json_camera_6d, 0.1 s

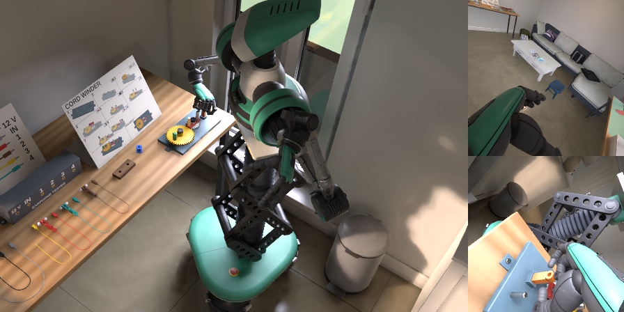R -139 -191 2352, -22 88 42, 83 39 -39, 23, tips 17 21 106, 16 74 108, 6 43 71, -10 41 64, -22 39 59. L 55 78 1384, -85 50 17, -36 -79 50, 96, tips 15 12 123, 21 -106 124, 4 -106 125, -13 -107 122, -28 -104 102. Base. Camera 1613, 8 -69 -72
{"right": {"position": [-0.139, -0.191, 2.352], "rotation": [0.509, -0.261, 0.821, 0.832, 0.393, -0.391], "gripper": 0.023, "thumb": [0.017, 0.021, 0.106], "index": [0.016, 0.074, 0.108], "middle": [0.006, 0.043, 0.071], "ring": [-0.010, 0.041, 0.064], "little": [-0.022, 0.039, 0.059]}, "left": {"position": [0.055, 0.078, 1.384], "rotation": [-0.385, -0.367, -0.847, -0.358, -0.786, 0.504], "gripper": 0.096, "thumb": [0.015, 0.012, 0.123], "index": [0.021, -0.106, 0.124], "middle": [0.004, -0.106, 0.125], "ring": [-0.013, -0.107, 0.122], "little": [-0.028, -0.104, 0.102]}, "base": [0.000, 0.000, 0.000]}

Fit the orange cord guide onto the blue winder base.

{"right": {"position": [-0.139, -0.196, 2.345], "rotation": [0.509, -0.262, 0.820, 0.832, 0.393, -0.391], "gripper": 0.023, "thumb": [0.017, 0.021, 0.106], "index": [0.016, 0.074, 0.108], "middle": [0.006, 0.044, 0.078], "ring": [-0.010, 0.041, 0.065], "little": [-0.021, 0.039, 0.059]}, "left": {"position": [0.055, 0.078, 1.384], "rotation": [-0.385, -0.367, -0.846, -0.358, -0.786, 0.504], "gripper": 0.096, "thumb": [0.015, 0.012, 0.123], "index": [0.021, -0.106, 0.124], "middle": [0.004, -0.106, 0.125], "ring": [-0.013, -0.107, 0.122], "little": [-0.028, -0.104, 0.102]}, "base": [0.000, 0.000, 0.000]}
